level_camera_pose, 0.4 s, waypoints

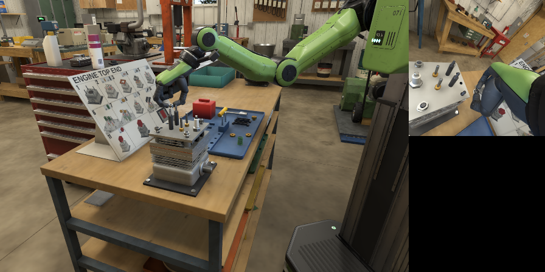R -103 240 726, -6 100 -2, -93 -6 -37, 3, tips 18 33 106, 18 59 108, 6 43 65, -10 42 58. Base. Camera 1240, 0 42 91, 100 1 0
R474560432494600498407494463003t500500500i500500500m500500500r500500500 B500500500

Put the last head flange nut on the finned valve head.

R477557427494600499409495458000t500503498i501494497m500501500
